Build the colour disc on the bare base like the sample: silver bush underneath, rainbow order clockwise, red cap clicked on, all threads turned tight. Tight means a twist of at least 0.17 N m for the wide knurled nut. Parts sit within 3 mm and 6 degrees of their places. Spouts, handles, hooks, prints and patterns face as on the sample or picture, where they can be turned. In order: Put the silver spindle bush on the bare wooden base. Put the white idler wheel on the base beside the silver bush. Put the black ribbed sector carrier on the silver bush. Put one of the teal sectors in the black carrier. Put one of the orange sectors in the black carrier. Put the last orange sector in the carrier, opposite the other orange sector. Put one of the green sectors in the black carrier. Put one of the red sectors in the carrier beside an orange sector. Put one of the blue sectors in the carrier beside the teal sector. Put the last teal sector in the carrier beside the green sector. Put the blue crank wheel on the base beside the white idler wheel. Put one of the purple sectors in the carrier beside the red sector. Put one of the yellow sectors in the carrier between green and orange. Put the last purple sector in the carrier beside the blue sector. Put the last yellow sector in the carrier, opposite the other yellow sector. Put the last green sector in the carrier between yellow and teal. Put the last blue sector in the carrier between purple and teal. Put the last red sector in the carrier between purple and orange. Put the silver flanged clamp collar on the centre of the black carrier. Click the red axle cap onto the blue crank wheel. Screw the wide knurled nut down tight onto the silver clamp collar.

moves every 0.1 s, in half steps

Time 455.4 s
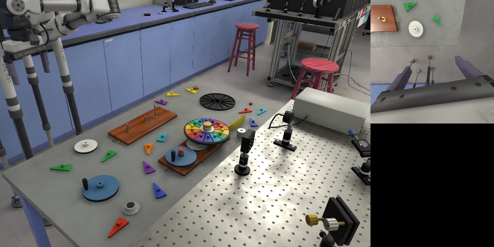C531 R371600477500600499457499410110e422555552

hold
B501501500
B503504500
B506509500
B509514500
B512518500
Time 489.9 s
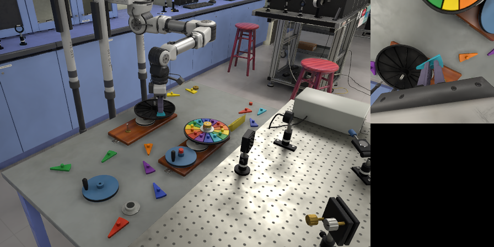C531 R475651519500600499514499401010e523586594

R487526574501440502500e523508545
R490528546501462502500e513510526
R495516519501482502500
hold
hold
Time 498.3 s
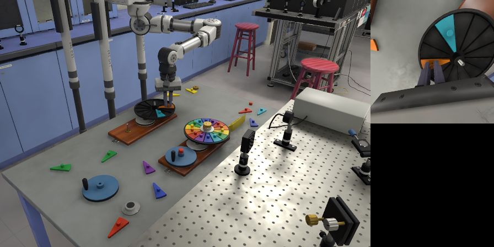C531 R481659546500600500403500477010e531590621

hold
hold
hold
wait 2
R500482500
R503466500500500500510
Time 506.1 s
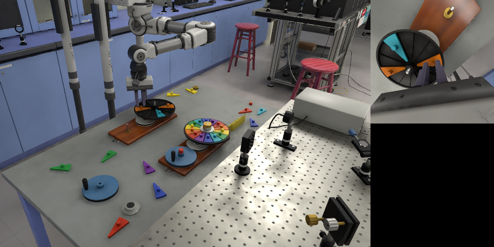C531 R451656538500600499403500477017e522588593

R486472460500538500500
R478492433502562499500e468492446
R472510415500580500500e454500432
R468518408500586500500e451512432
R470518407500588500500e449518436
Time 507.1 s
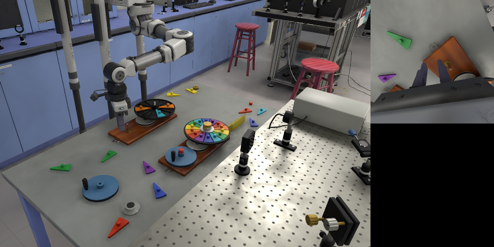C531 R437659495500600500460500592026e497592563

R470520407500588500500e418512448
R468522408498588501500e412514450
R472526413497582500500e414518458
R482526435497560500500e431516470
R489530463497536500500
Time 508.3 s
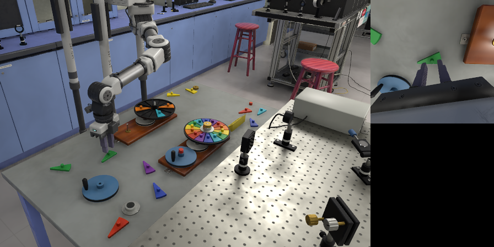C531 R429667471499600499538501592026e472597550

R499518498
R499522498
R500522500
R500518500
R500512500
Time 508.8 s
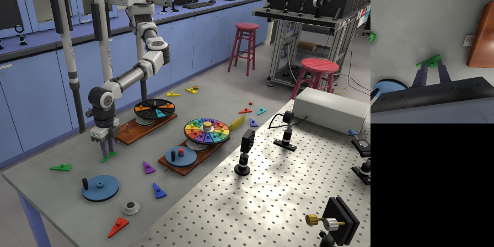C531 R429672471499600499538501593026e471600550

hold
hold
R500500500500500500482
hold
hold
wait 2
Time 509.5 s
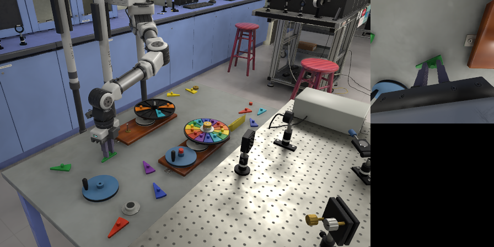C531 R428673471499600499538501593014e471600550

hold
hold
hold
R502482506500496500497
R506460518500492500500
R516444546500478500500e562464520
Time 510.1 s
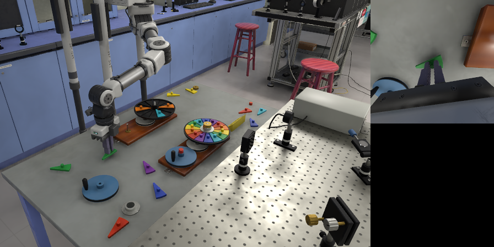C531 R429669472499600499535501594010e474598551

R525440577500464500500e590458536
R532448599500454500500e600466549
R534458611501448502500e601470560
R536464614501446502500e592472562
R538468616503446500500e584480568
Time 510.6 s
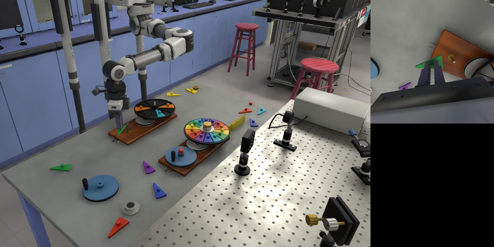C531 R437656498500600498495502600010e499589565

R536466617503446500500e576476570
R536468617503446500500e572478575
R536466617503446500500e563476577
R536466614503446500500e559472581
R536472617503444500500
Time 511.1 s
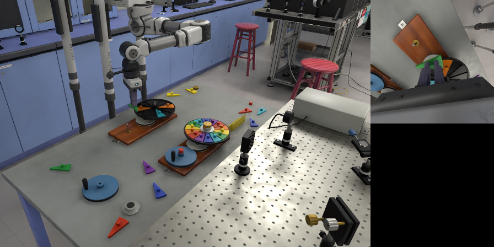C531 R446648528500600499449501586010e517583585

R536480614500446500500
R531512600500454500500
R525538580503462500500e530512563
R513550546503478500500e517516535
R504546518
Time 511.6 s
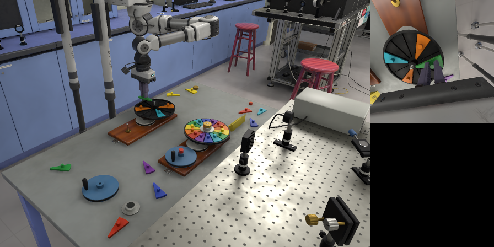C531 R454651551500600499421501562010e527583604

R499528506
hold
R500500500500498500500
hold
hold
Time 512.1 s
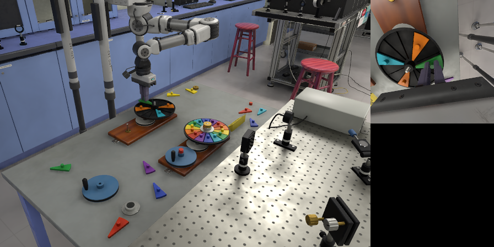C531 R454656552500600500420501560010e527585604

R502510499
R500518500
R500520500
R499514498500500500507
hold
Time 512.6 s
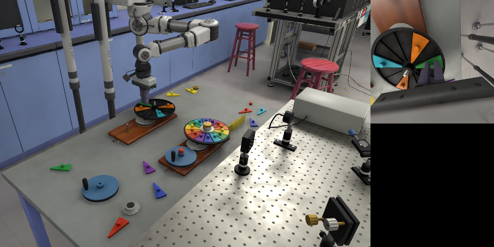C531 R454659551500600500420501560010e527588603

R500502500
hold
hold
hold
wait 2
R500480500
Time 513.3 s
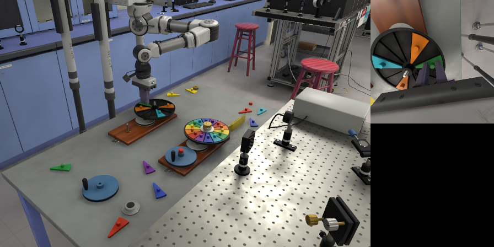C531 R454659551500600500420501560017e527588603

R504462502500498500509
R522460503500494500500
R545470505500488500500e513474546
R580486508500478500500
R605502511500470500500
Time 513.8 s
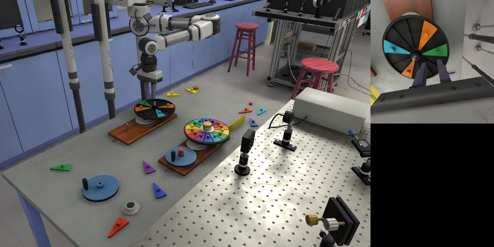C531 R463652553501600500415501552026e530583613

R617512512500468500500
R618514514500468500500e511502595
R620514513500466500500e505500587
R621514514500466500500e501502578
R621514514500468500500e498506568
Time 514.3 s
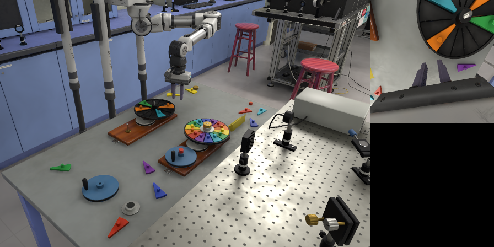C531 R495655556500600500403500524026e532584639

R621512514499468498500e496504559
R618514514500466497500e496506547
R620514513502466499500e496506531
R620514513500468500500e497508528
R620512513500468500500e497508522
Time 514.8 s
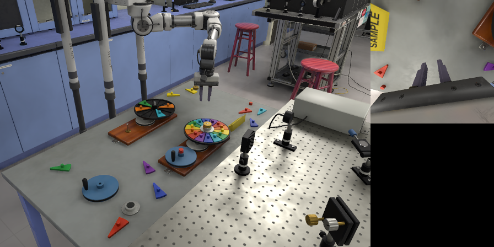C531 R527658560500600500400500494026e531586650

R620514513499468498500e499512511
R620514513500466497500e500512497
R621514514502466499500e503512490
R618512514500468500500e503510485
R615514514499468498500
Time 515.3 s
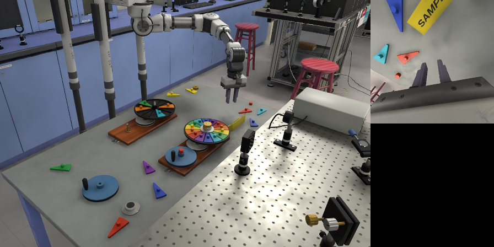C531 R559662564499600500407499464026e531589650

R605516511500470497500
R576522506500480497500
R542526502499488498500
R516518500
hold
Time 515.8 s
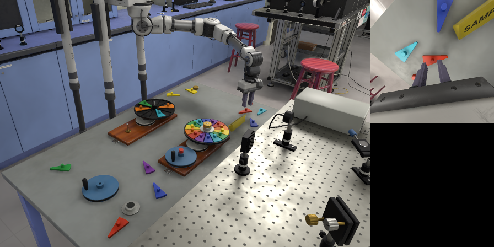C531 R577667566500600499414500449026e532594645

R500502500
hold
R500498500
R500488500
R500482500
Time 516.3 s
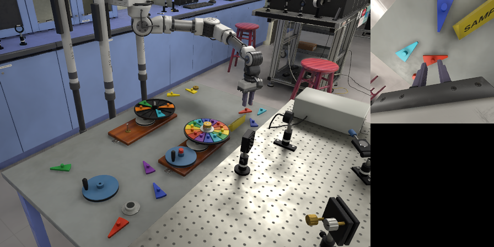C531 R577666566501600499414500449026e532594645

R500502500e502494493
R499528498
R499536498
R500528500
R500514500
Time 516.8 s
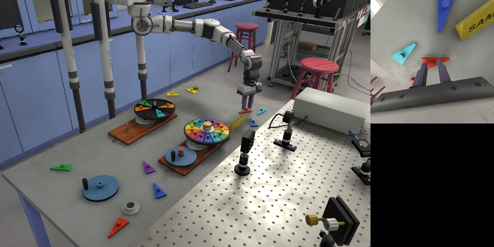C531 R577671566501600499414500449026e532595644

R500510500
R500508500
R500508500
hold
hold
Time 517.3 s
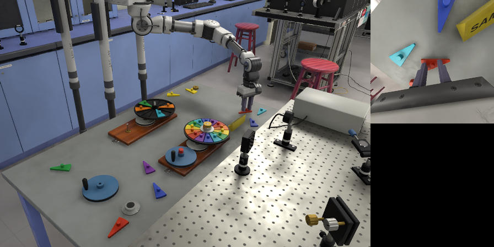C531 R577673566501600499414500449026e532597644

R500500500501500502482
hold
R500500500500500500500
hold
hold
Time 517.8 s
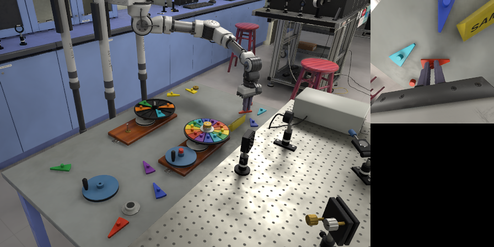C531 R577673566500600499414500449011e532597644

hold
hold
R500500500500500500497
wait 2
R497480500
R486462498
R451456493500498500500e500468520
R412462488500496500500e498468530
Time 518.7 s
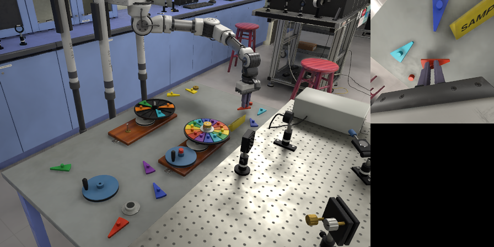C531 R572667566500600499414500449010e532593646

R388468484500494500500e498472527
R378470481500494500500e498478520
R371476482501494502500
R374472482501494502500
R374474482501492502500e501478492
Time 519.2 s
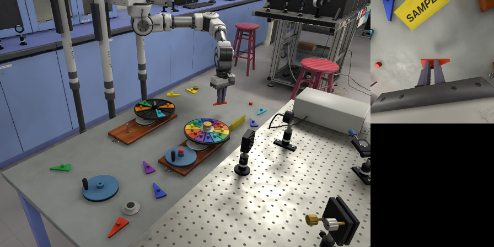C531 R540659561501600500417501444010e531588650

R373474481498492501500e502480483
R373474481498494501500e503482478
R373474481500494503500e503484462
R374474482501494502500
R376472481500494500500
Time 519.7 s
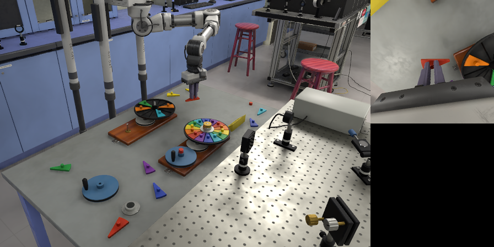C531 R507652556501600500421500439010e532582643

R374474482501494502500
R380478483501494502500e499488424
R405496486e497492431
R434516491498498501500e495506448
R465534494e498518471
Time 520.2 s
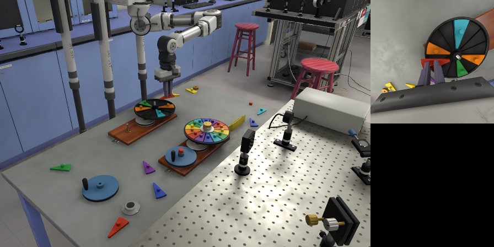C531 R480650552501600500423501436010e532581625

R489540499
R500528500
hold
hold
R500500500
R500502500
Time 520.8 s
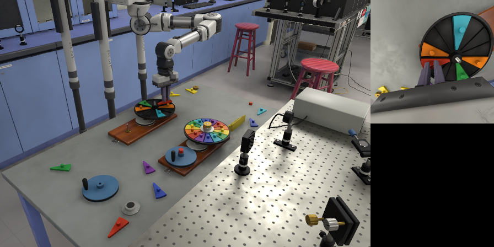C531 R478656552500600500423500436010e532584624

R500510500
R500516500
R500518500
R500514500500500500506
R500508500
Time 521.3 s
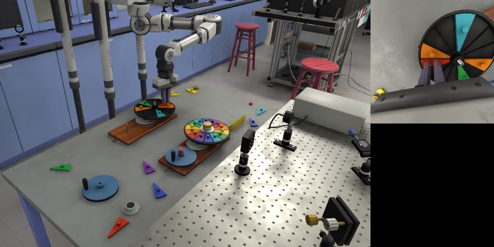C531 R478659552500600500423500436010e532586624

hold
hold
hold
hold
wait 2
R500480500500500500510
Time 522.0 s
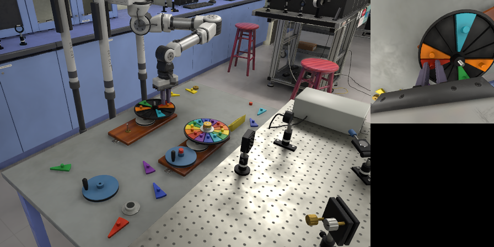C531 R478659552500600500423500436016e532586624

R504460499
R525450496500492500500
R554452491502484499500e502468529
R586472486500476500500e501478537
R607494484500470500500
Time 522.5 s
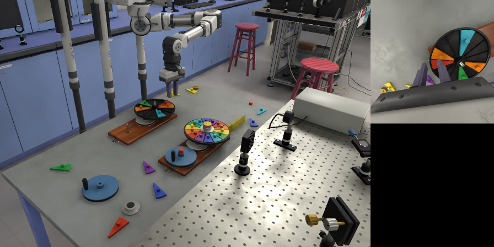C531 R489649550500600500430500428026e532580629

R617506484500466500500
R619510483500466500500e501510524
R619510483500468500500e501504517
R619510483500468500500e501506507
R618510481499466498500e500508497
